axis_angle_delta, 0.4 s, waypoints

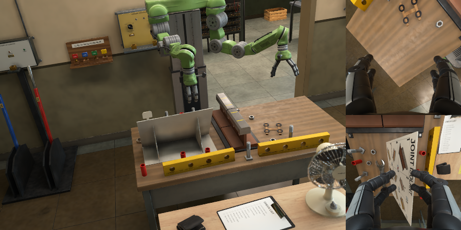R 689 -144 327, 0 0 -100, 100 0 0, 34, tips 18 -25 147, 18 25 146, -18 25 146, -18 -25 146. L 482 501 269, 25 0 -97, -68 -71 -18, 126, tips 18 74 147, 18 -74 147, -18 -74 147, -18 74 147. Base. Camera 2223 -438 1099, -87 10 -48, 18 98 -12

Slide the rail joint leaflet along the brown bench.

right position: 0.0 -0.2 -0.1; rotation: 0.66 -0.66 0.38 0.2; gripper: 3.4; thumb: 0.0 0.0 0.1; index: 0.0 0.0 0.1; middle: 0.0 0.0 0.1; ring: 0.0 0.0 0.1
left position: 0.0 -0.1 0.0
base: 3.0 4.8 -0.8
